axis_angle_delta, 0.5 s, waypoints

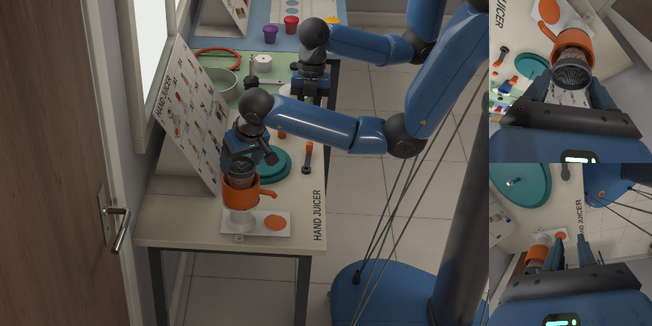R 367 -46 1005, 2 26 -97, -100 7 0, 28. L 534 95 979, 15 -30 -94, 89 45 0, 73. Base. Camera 510 1350 1984, 1 -78 -63, -100 -2 1

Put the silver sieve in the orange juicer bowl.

right position: 0.0 0.0 0.0
left position: -0.1 -0.1 -0.7; rotation: 0.42 -0.56 0.71 0.5; gripper: 6.6
base: 0.0 0.0 0.0
